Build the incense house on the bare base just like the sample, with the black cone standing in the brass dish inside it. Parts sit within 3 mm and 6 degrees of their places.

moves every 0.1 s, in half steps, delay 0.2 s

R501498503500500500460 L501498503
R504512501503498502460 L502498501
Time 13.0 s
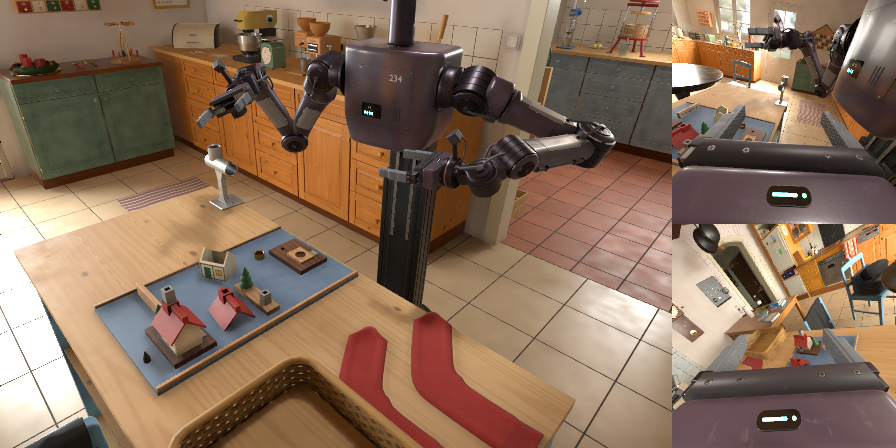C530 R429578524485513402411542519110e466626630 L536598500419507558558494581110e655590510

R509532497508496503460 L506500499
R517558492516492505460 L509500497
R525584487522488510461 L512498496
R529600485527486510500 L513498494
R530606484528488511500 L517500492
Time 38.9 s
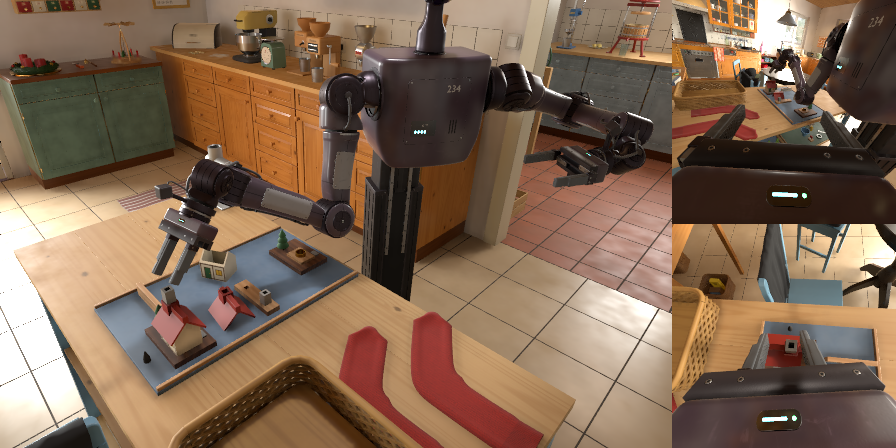C530 R418631427461574446419501559044e500636500 L619598488402507481481493598110e678588582

R486498517500502500500e505500503 B502500506
R490500512e503502507 B501500505
R492500512500502500500 B501500504
R493498510 B501500503
R496498507 B500500502
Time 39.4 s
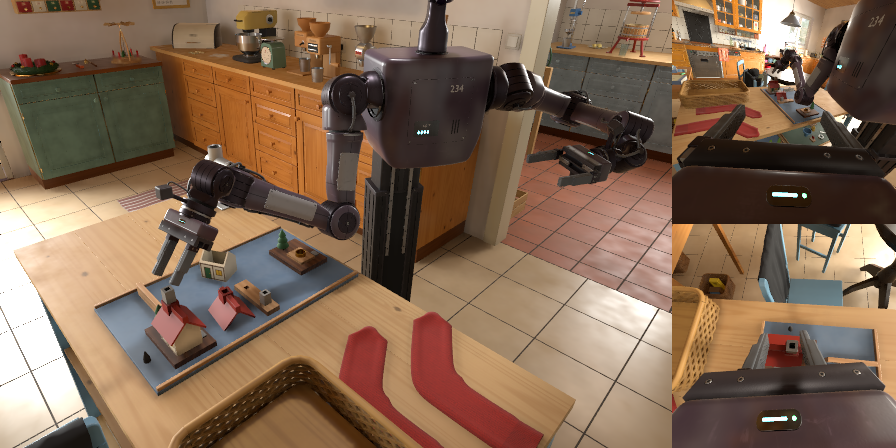C530 R418632427461574446419500559044e503636497 L621598489403507478478493597110e678588584

hold
R498500503
hold
hold
R487502491505504496500
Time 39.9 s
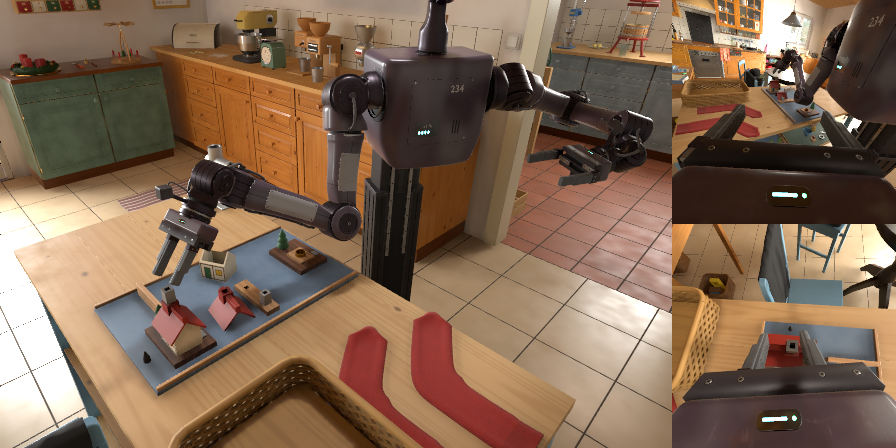C530 R418631427461574446419500559044e504636496 L622598489403507478477493597110e678588585

R474504478510508492500
R457506463515512488500e409480482
R447512453520514484500e394462465
R447520456523514479500e407452459
R461530465524512478500e430450461
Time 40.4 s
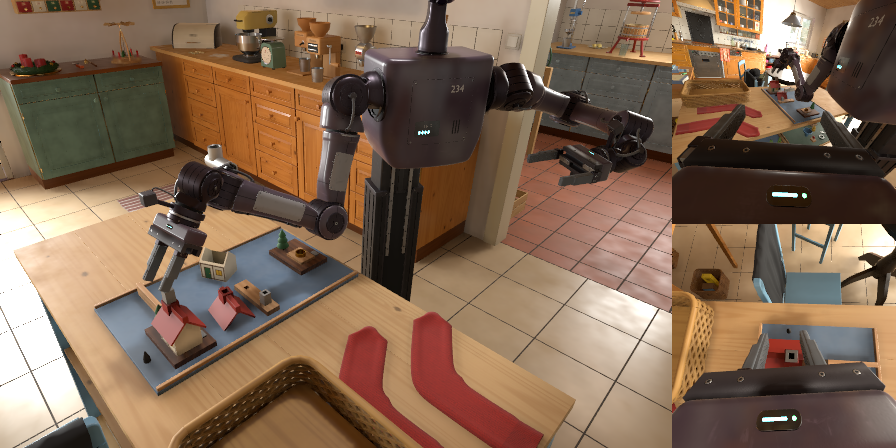C530 R413633422462580453423500563044e492634495 L622598489403507478477493597110e678588585

R479542481524508478500
R493552496525506476500
R503562502524504475500
R506568506521502478500
R506568506519500481500
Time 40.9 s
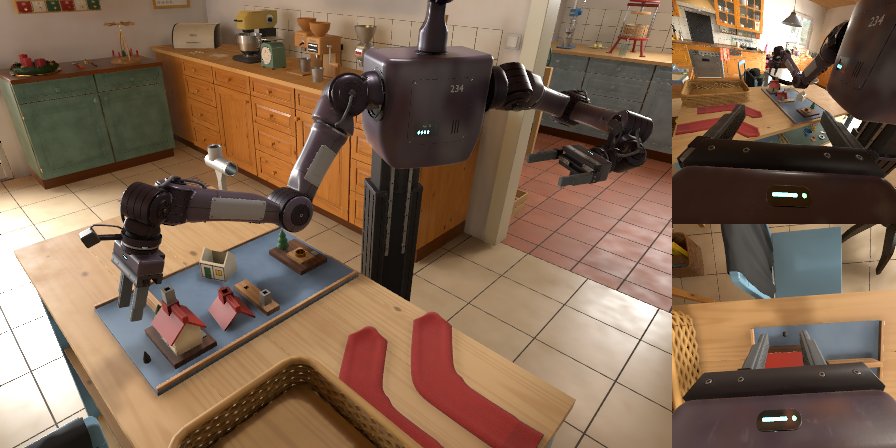C530 R404643414477595478429500571044e474622485 L622598489403507478477493597110e678588585

R504562505514500485500
R504552505509500489500
R504538505506500494500
R502520504502500497500
hold
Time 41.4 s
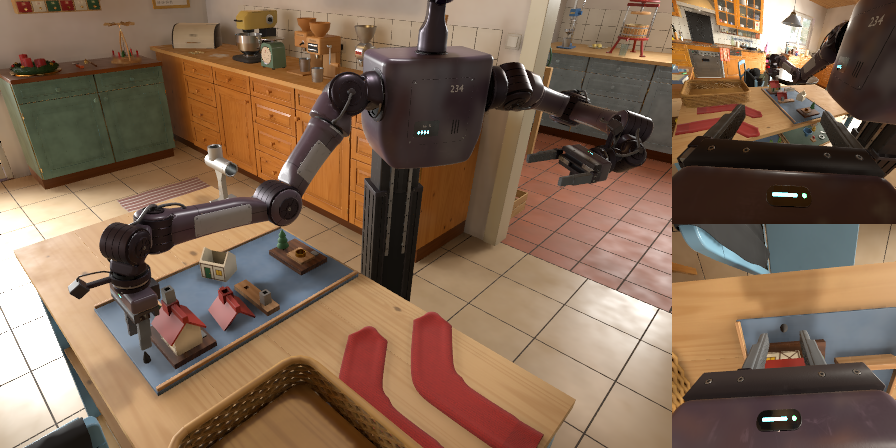C530 R405661415494600494430500572044e468616483 L621598489403507478477493597110e678588585

hold
hold
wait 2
R503496502
hold
hold
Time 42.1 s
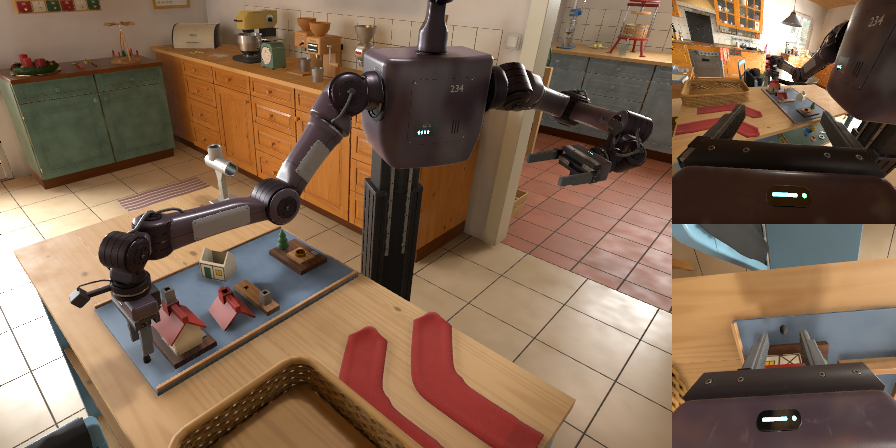C530 R405664415495600495430500572044e467616483 L622598489403507478477493597110e678588585

hold
hold
Re488490497
Re479482496
Re476478496
Re476474496
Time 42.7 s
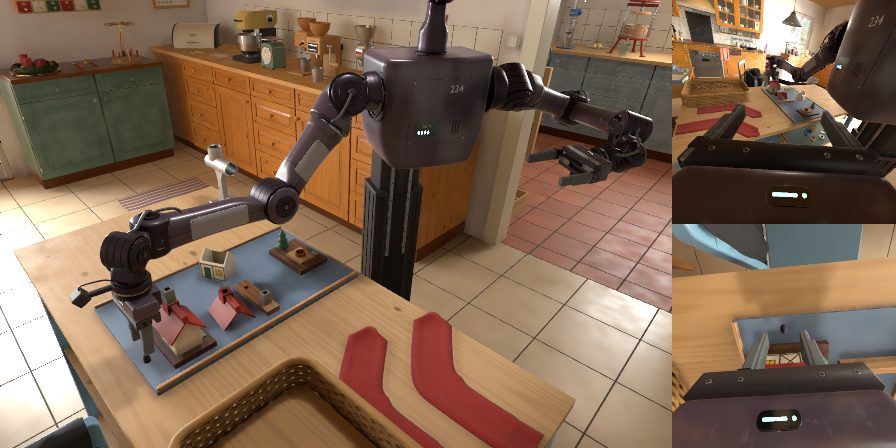C530 R405664415495600495430500572044e466615482 L622598489403507478477493597110e678588585

Re473470497
Re471468498
Re469466499
R502496501e471464500
Re472462499
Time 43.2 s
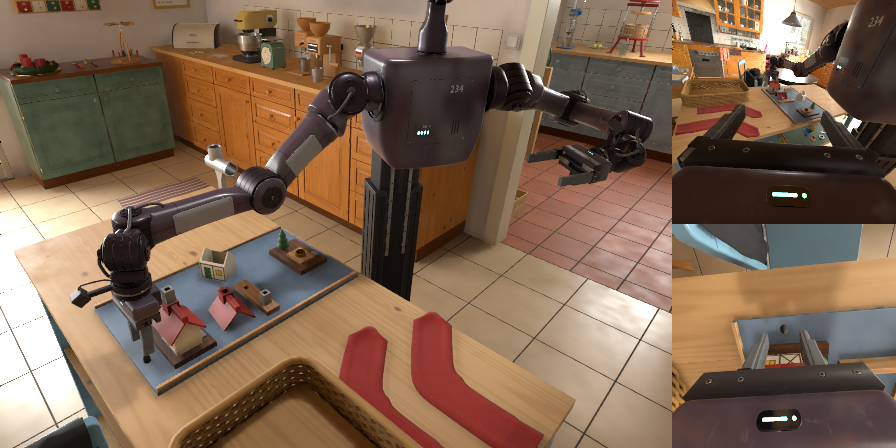C530 R405664415495600495430500571044e459608482 L622598489403507478477493597110e678588585

Re474464500
Re477464499
Re479464499
Re483468496
Re486470496
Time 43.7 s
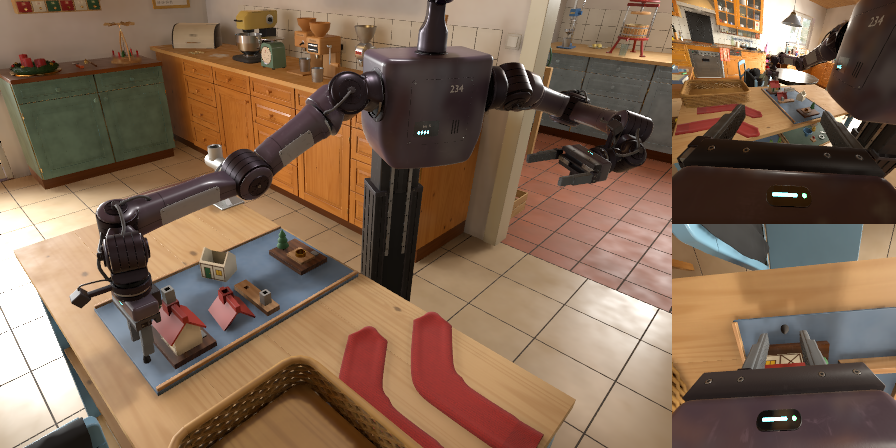C530 R405664415495600495430500572044e452598482 L621598489403507478477493597110e678588585

Re489470495
Re492472495
Re493476496
Re494476494
Re496478495
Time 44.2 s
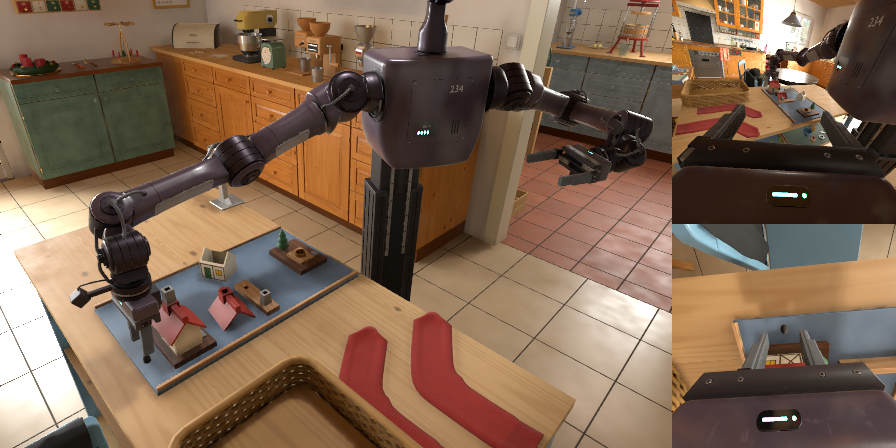C530 R405664415495600495430500572044e448590481 L621598489403507478477493597110e678588585

Re497478493
hold
Re498484496
hold
hold
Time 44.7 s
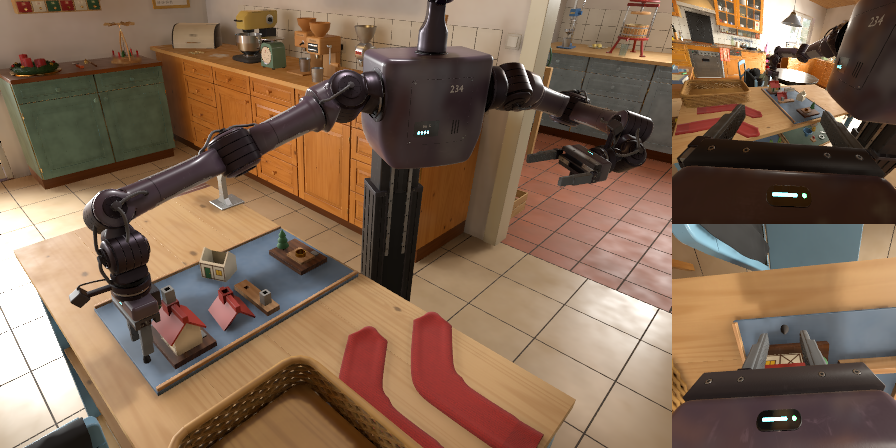C530 R405664415495600495430500572044e447585480 L621598489403507478477493597110e678588585

hold
R503516507500500500480
R503532507
R502534504
R501524503
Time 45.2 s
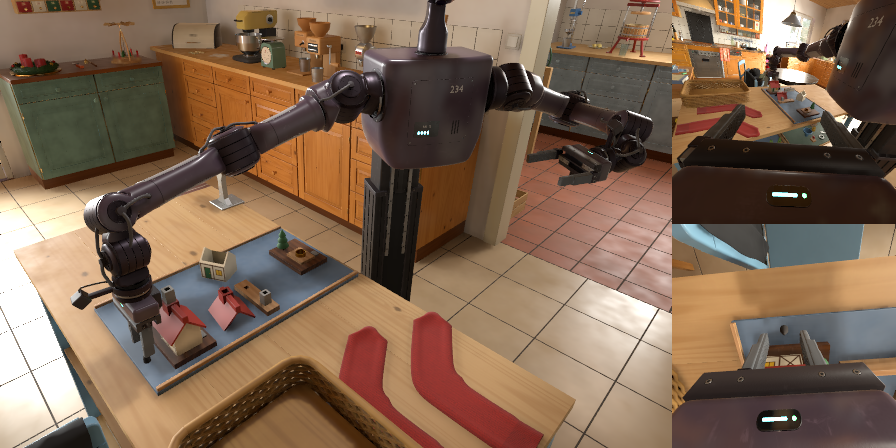C530 R405666415495600495430500572044e447584480 L621598489403507478477493597110e678588585

R501512503501500503500
R502502504
hold
hold
hold
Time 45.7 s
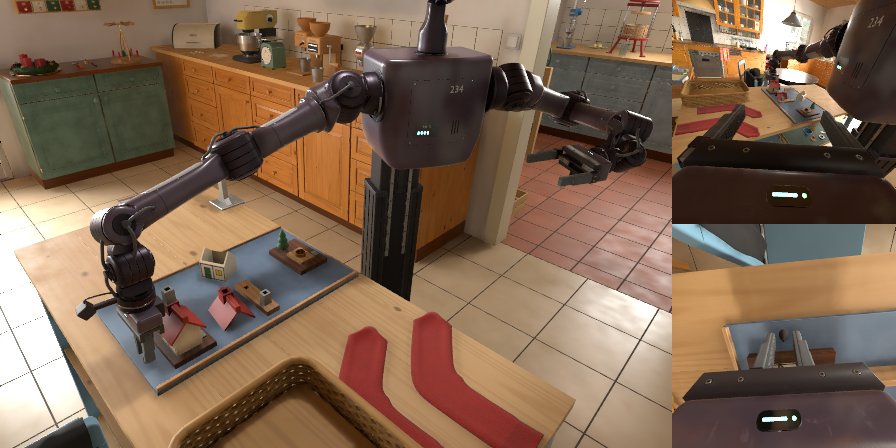C530 R405671416494600496430499572024e448586479 L621598489403507478477493597110e678588585

hold
R503498502498500499484
hold
hold
hold
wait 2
